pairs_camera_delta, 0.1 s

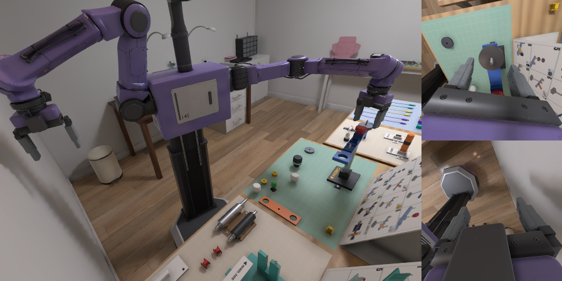R -448 24 577, 9 84 53, -87 33 -36, 94. L 637 -79 811, 11 83 55, 41 46 -79, 67. Base. Camera 682, -10 -84 -53

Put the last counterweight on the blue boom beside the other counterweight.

R: position x=-1 y=+0 z=+0 | L: position x=-36 y=-37 z=-1 rotation rx=+0.0 ry=-0.4 rz=-0.3
